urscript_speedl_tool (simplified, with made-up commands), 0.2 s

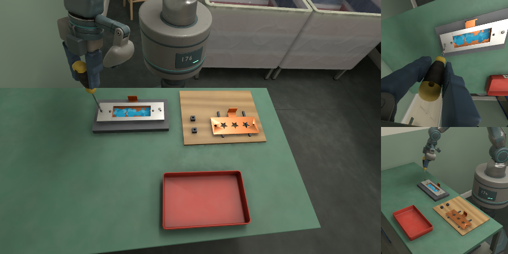R -222 418 380, -16 97 -20, 91 6 -41, 29. Base. Camera 604, 9 85 52, 99 -11 0

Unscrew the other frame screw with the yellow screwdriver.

speedl(in_tool([-0.035, -0.003, 0.008, 0.45, 0.10, 1.73]), a=5)
rq_move(254)
set_base([0.000, 0.000, 0.00])
